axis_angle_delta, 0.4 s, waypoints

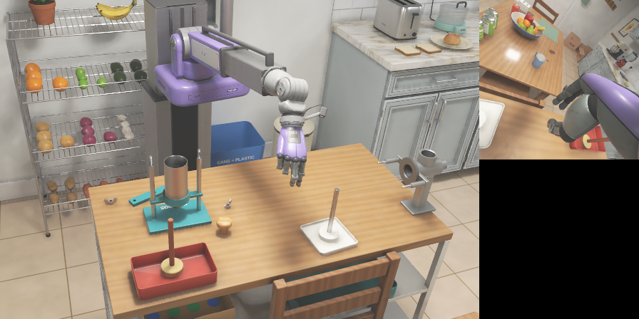R 873 -58 246, 1 -1 -100, 90 -43 1, 26, tips 14 27 122, 23 68 123, 6 68 123, -8 31 78, -18 32 70. Base. Camera 1796 -728 1039, -73 40 -55, 45 89 5

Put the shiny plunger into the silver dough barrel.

position: 1.7 12.9 -2.9; rotation: 0.36 0.15 0.92 0.9; gripper: 2.6; thumb: 0.0 0.0 0.0; index: 0.0 0.0 -0.1; middle: 0.0 0.0 0.0; ring: 0.0 0.0 -0.1; little: 0.1 -0.1 0.0
